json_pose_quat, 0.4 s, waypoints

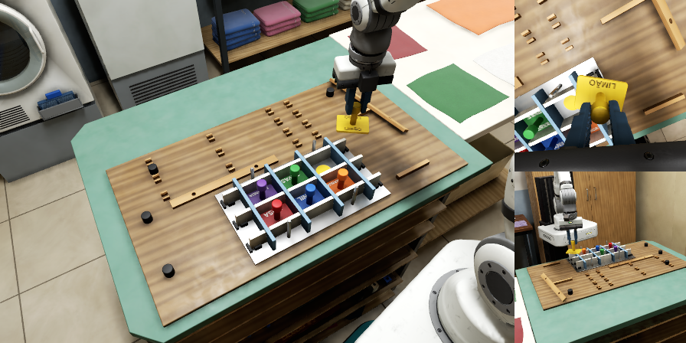R 479 -186 165, 1 -1 -100, -57 -82 0, 20. Base. Camera 119 373 719, 51 -39 -77, -65 -76 -5
{"arm": {"position": [0.479, -0.186, 0.165], "rotation": [0.004, 0.955, -0.298, 0.006], "gripper": 0.020}, "base": [0.000, 0.000, 0.000]}

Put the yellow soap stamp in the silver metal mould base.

{"arm": {"position": [0.477, -0.121, 0.157], "rotation": [0.002, 0.999, -0.043, 0.004], "gripper": 0.010}}
